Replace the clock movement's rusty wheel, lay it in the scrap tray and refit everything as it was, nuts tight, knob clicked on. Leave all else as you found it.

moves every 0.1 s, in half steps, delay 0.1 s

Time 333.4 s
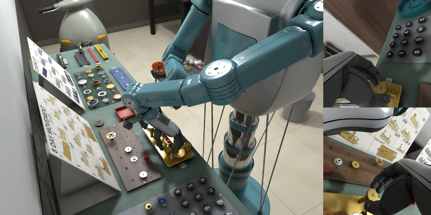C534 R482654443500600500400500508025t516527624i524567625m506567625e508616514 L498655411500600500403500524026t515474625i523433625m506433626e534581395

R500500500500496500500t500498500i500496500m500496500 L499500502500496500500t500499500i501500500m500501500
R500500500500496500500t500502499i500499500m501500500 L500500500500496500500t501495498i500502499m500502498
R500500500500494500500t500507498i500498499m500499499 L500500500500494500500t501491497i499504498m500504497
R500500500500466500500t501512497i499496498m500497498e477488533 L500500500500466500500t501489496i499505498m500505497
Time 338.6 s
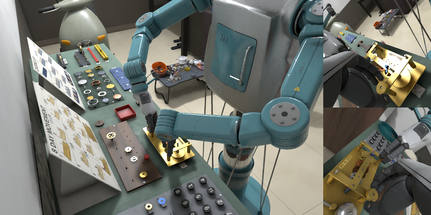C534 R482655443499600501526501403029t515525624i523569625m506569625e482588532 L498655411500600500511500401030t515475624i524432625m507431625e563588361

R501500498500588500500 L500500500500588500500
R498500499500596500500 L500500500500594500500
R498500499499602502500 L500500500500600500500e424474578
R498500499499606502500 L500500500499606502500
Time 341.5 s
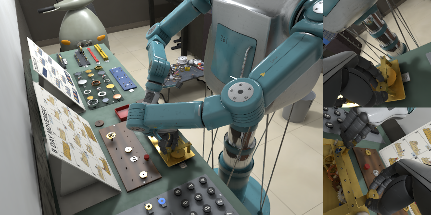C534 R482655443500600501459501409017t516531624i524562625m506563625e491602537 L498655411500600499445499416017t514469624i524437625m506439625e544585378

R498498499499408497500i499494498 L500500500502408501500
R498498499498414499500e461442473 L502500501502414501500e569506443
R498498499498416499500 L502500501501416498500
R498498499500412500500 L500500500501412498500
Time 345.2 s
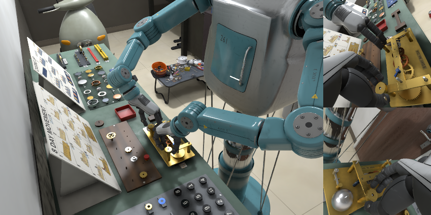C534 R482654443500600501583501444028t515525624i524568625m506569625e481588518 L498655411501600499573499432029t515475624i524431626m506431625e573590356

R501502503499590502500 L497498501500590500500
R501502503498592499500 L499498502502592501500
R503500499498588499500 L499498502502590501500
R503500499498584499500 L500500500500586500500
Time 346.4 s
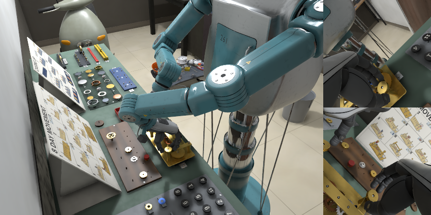C534 R482654443501600499411500455028t515525624i524568625m506569625e500611528 L498654411500600501405500470028t515475624i524431626m506434625e536581390

R504502501503578499500 L500502500498578499500
R504500501504536501500e513504463 L500500500498536499500
hold
hold
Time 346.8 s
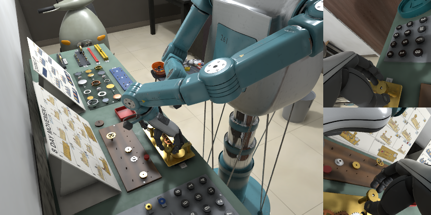C534 R482654443500600499400500508028t515525624i524568625m506569625e508616514 L498654411501600500403501524029t515475624i524431626m507431626e533580396

hold
R500502500500498500500t500503500i500497500m500497500 L500502500502498501500t500496500i500505500m500505500
R500502500500496500500t500504500i500496500m500496500 L498502499502496501500t500495500i500506500m500506500
R500502500501496498500i500496500 L498500499500494500500t500495500i500506500m500506500
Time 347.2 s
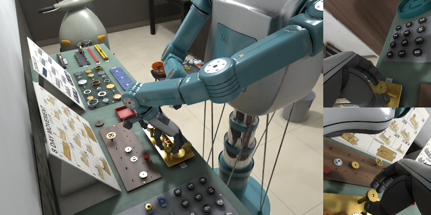C534 R482654443500600500400500508027t515525624i524568625m506568625e507616514 L498654411500600500403500524028t515474624i524432626m506432626e533580396

R500500500501496498500t500504500i500495500m500496500 Lt500495500i500505500m500505500
R500500500500496500500t500501500i500496500m500496500 L502500501500496500500t500498499i500502499m500502499
R500500500500488500500t500498500 L500500500500488500500t501493498i499504498m500503498
R500500500500452500500t500503500i499500500m500501500 L500500500500452500500t501489496i499505498m500505497
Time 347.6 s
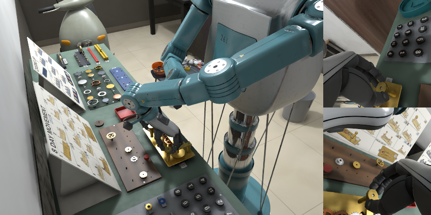C534 R482654443500600500400500505019t515529624i524563625m506564625e507615514 L498654411500600500402500521019t515471625i524438626m507437626e533580395

R500500500500412500500t500508498i499498499m500499499 L500500500500414500500
R500500500498394499500t500507498e443458592 L502500501500394500500t501489497i499505499m499506498e521510452
R500500500498390499500t500506498i499496499 L500500500500390500500
R499500502498388499500t500506498m500498499 L499500502500390500500
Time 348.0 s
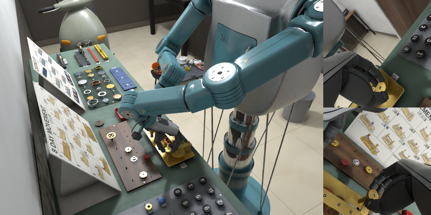C534 R482655443500600501411500454018t516530624i524563625m506563625e500611527 L498655411500600500405500469017t515470624i524439625m507437625e536582390

R500500500499388497500t500508498i499496498m500497499 L499500502500390500500e563516410
R500500500499396497500t499509498i499495498 L500498500500396500500
R500500500499404497500 L500500500500404500500
R499498502498410499500 L499500502502410501500
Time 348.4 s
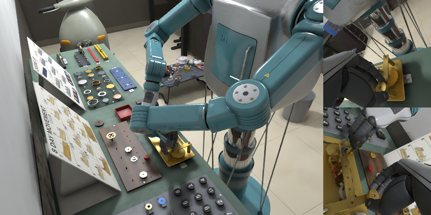C534 R482655443500600501471501404017t516530624i523562625m506563624e488597538 L498655411500600499455500410017t515470624i524438625m506437625e548585373

R497498501498414499500e460442470 L499500502502414501500e568504445
R497500501500416500500m500496499 L498500499500416500500
R498500499500416500500 L498500499500414500500
R498498499499412497500 L498500499500412500500
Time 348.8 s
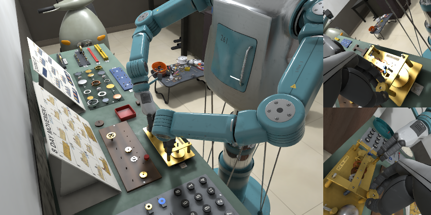C534 R482655443499600501533501406017t516531624i524563625m506563624e480586533 L498655411500600499518499402017t515470624i523438625m506437625e562587361

R499498497499410497500 L500500500502412501500e554516479
R501498498500410500500 L499500502502412501500e560550501
R501498498500408500500 L499500502502410501500e564582527
R501498498501400498500 L500502500500402500500e556592549
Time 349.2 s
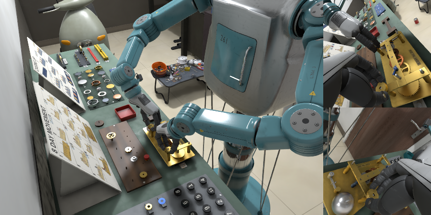C534 R482655443500600500583500444017t516531624i524563625m506563625e480586518 L498655411500600500573499431017t515470624i523439625m506437625e574591356

R501500498503392499500 L498500499500394500500
R503500499502390501500e532476384 L497500498500388500500
R503498499502394501500 L498500499500392500500
R503494499502428501500 L500498500497426501500
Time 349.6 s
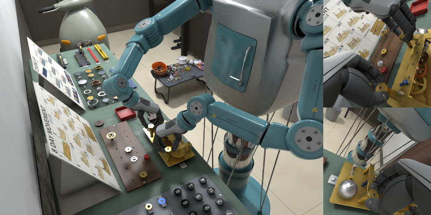C534 R482655443500600499599500515017t516531624i524563625m506563625e484583496 L498654411500600501600500499017t515470624i523439625m506437625e582608368

R503492499503470499500 L500496500
L500496500498494499500
Rt498504499i500497500m500498499
hold
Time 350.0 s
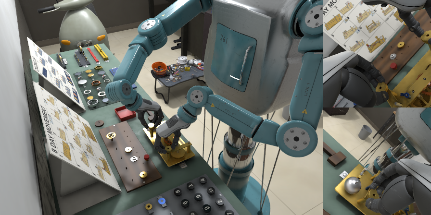C534 R482654443500600500589500545017t516531624i524563625m506563625e487581488 L498654411500600500595500531017t515470624i523438625m506437625e581613375

hold
hold
hold
R501496498t500507499i499496499m500495499 L500496500
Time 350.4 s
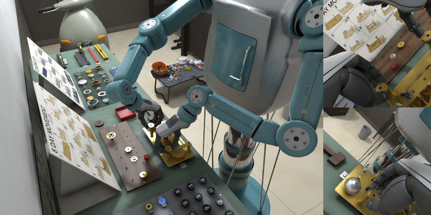C534 R482654443500600500589500545018t514530624i524562625m506563625e487581487 L498654411500600500595500531017t515470624i523438625m506437625e581613375

R500490500 L500490500
R500486500 L500486500
R500482500t500507498m500496498 L500484500
R500478500 L500478500
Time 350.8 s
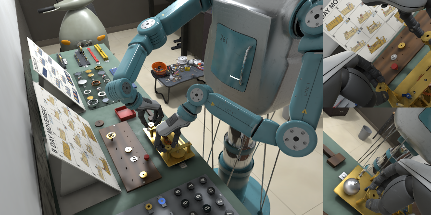C534 R482652443500600500589500545017t514530625i524562625m506563625e487581488 L498652411500600500595500531017t515470624i523438625m506437625e581613375

R500474500500506500500 L496474499500502500500
R500482500500536500500e478492536 L473482496500510500500
R500494500500570500500e471502563 L446492490500520500500
R499500502500590500500 L419498483500528500500
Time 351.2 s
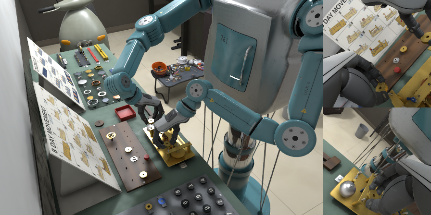C534 R482647442500600500593500536017t514530624i524562625m506562625e484579492 L496648410500600500596500528017t515470624i523438625m506437625e578612374

R499500502500594500500t501509498i499496499 L404502480500534500500
R499500502498594499500t501511497i499495498m500495498 L409510480500538500500t500490497i500505498
R500500500498594499500e487506596 L421522484500538500500
R500500500500594500500 L449552489502538501500
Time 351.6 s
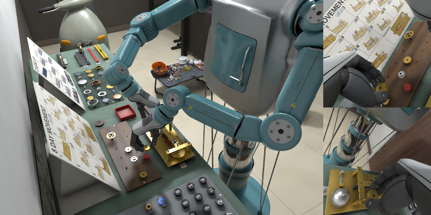C534 R482647443500600500596501471017t514530624i524562625m506563625e479582511 L478648407501600500600499505017t515470624i524439625m506437625e566606374

R500500500500592500500 L476576493502538501500
R499502502500590500500 L495582497499532502500
R497500501498586499500 L499570497499524502500
R481500496498566499500e498488535 L502552501502514501500
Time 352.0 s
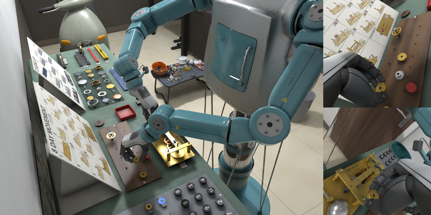C534 R482647443499600501556501417016t515530624i524561625m506563625e478581528 L471661405501600500598499479017t514470624i524439625m506437625e561603376

R457500492498542499500 L502534501502506501500
R435500489500532500500 L503518499500502500500
R421500487500532500500t501507498i500497499m500496498
R419500487500534500500 L500500500
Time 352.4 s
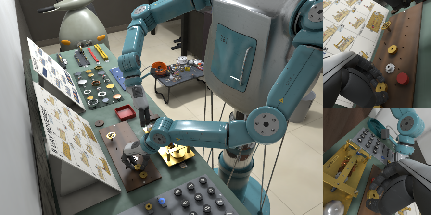C534 R474647441500600500522500402016t515530624i524562625m506563625e477580532 L471670405500600500596500472017t514470624i524439625m506437625e561605378

R421502487500536500500
R435518489499536502500
R452536491499536502500t501508498i499496499
R475558497500536500500t501510497m500495498
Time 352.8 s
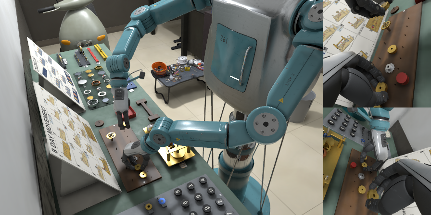C534 R458649439500600500496500400017t515530624i524562625m506562624e477580528 L471670405500600500596500472017t514470624i524439625m506437625e561605378

R491574499500534500500t501511497i499495499e513530485
R500572500499530502500
R500560500501524503500
R502544501502516501500
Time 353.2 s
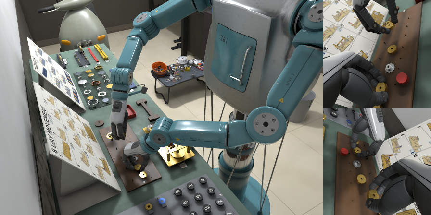C534 R454662438501600500472500404016t515531624i525562625m506562624e480587525 L471670405500600500596500472017t514470624i524439625m506437625e561605378

R500530500t500507499i499497499m500496499
R500516500
hold
hold
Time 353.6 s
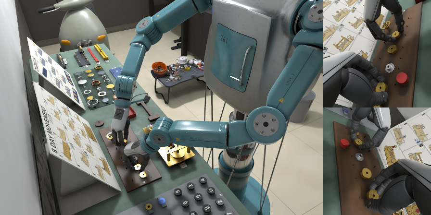C534 R454669438500600500465500406017t515530624i524562625m506563625e482591523 L471670405500600500596500472017t514470624i524439625m506437625e561605378

hold
hold
Rt500504499i499498499m500498499 Lt501494499i499503500m500503499
Rt500501500i500499500m500499500 Lt500499500i500501500m500501500
Rt500499500i500501500m500501500 Lt500501500i500499500m500499500
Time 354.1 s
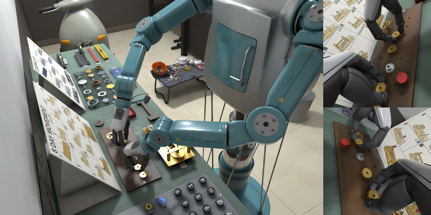C534 R454669438500600500465500406017t515530625i524562625m506563625e482591523 L471670405500600500596500472017t514470624i524439625m506437625e561605378

Rt500498500i500502500m500502500 Lt500501500i500498500m500498500
Rt500498500i500502500m500502500 Lt500502500i500497500m500497500
Rt500497500i500503500m500503500 Lt500502500i500497500m500497500
Rt500494500i500506500m500505500 Lt500504500i500496500m500496500
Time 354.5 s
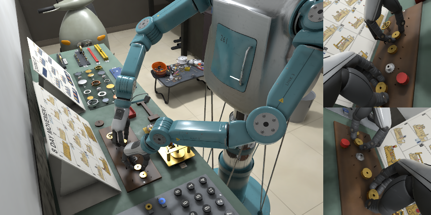C534 R454669438500600500465500406021t515529625i524564625m506565625e482591523 L471670405500600500596500472021t514472624i524437625m506435626e561605378

Rt500494500 Lt501502500i500496500
Rt500495500m500502500 Lt501502500i500496500
Rt500497500i499501500
hold
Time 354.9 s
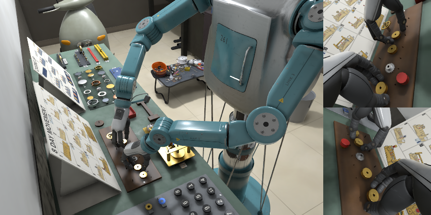C534 R454669438500600500465500406031t515523624i524569625m506569625e482591523 L471670405500600500596500472029t515475624i524432625m506431626e561605378

Rt500501500
hold
Rt500502500
Rt500502500
Rt500503500i500499500m501498500
R500490500t500503499m500499500 L500490500
R500478500t500507498i500497499m500497499 L500476500
R498464499t501511498i500495499m500495499 L500456500
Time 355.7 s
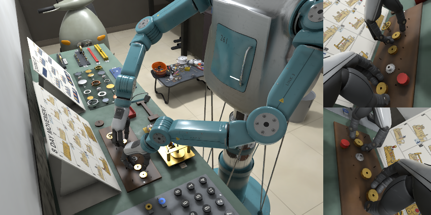C534 R454668438500600501465501406027t515526624i523569625m506568625e482590523 L471668405500600500596500472030t515475624i524431625m506431626e561605378

R501452498t500499500i500499500m500499500 L500440500
R504430498500502500500t500497501 L507420497500502500500
R511418498500506500500i500501501m500502501 L519408494500506500500e512470455
R535434495497516501500 L554428486500512500500e538472441
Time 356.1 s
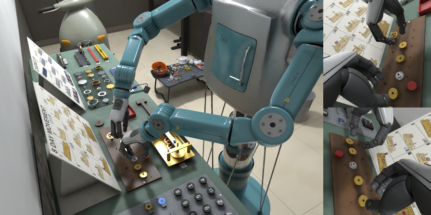C534 R455656438500600500464500407023t515528624i523567625m506566625e480586527 L472654405500600500596500471030t515476624i524431625m506431626e562602373

R560462491497526501500 L588460476500520500500
R574484488499534502500 L605482471501524498500
R577496488499536502500e516532487 L608488468501526498500
R574500488497536501500 L608490468501526498500
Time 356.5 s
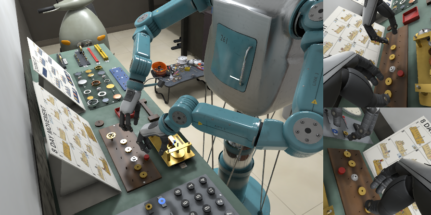C534 R467649436499600499447499416024t515528624i523567625m506567625e481587530 L490645400500600500591500458030t515476624i524431625m506431626e574597360

R574500488497536501500 L608490470501526498500
R575500486499536502500 L611490470501526498500
R577500488499536502500 L607490469501526498500
R576502489499536502500 L595490471501522498500
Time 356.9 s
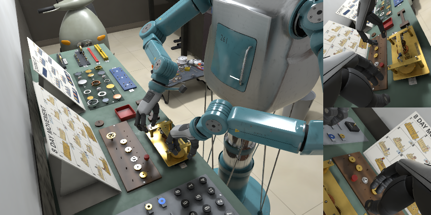C534 R483648434498600498426497432024t515528624i523567625m506567625e485596525 L513643393500600500581500442030t515476624i524431625m506431626e594590350

R573502490499534502500 L579492477501518498500
R563506490499530502500e534532451 L548496487501512498500
R551512494501524503500 L516500494
R529512496502514501500 L501502498
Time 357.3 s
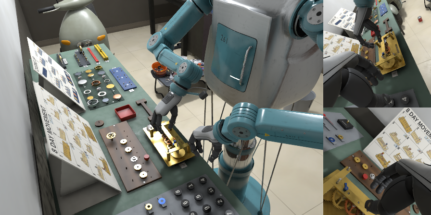C534 R497649431496600497413495452024t515528624i523567625m506567625e493604514 L526641389500600500574500433030t515476624i524431625m506431626e608581346

hold
R500500500
hold
hold
R498518499
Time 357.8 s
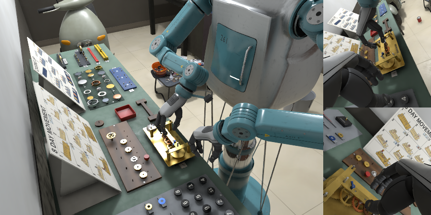C534 R500650431495600498411495455024t515528624i523567625m506567625e496606511 L526641389501600500574500433030t515476624i524431625m506431626e608581346

R498534499
R500534500
R502522501
R500516500
